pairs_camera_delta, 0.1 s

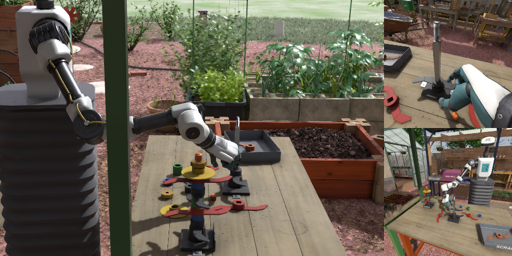R 109 118 1850, 3 67 74, 100 3 -7, 30, tips 15 15 124, 15 77 125, 6 44 74, -10 41 66, -22 39 60. Base. Camera 788, 1 -95 -31

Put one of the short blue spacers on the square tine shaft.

position x=-52 y=-7 z=+3 rotation rx=-0.1 ry=+6.0 rz=+2.0 thumb thumb_x=+0 thumb_y=-1 thumb_z=+0 index index_x=+0 index_y=+0 index_z=+0 middle middle_x=+0 middle_y=+0 middle_z=+0 ring ring_x=+0 ring_y=+0 ring_z=-1 little little_x=+0 little_y=+0 little_z=+0 | base forward=+0 left=+0 turn_left=+0.0
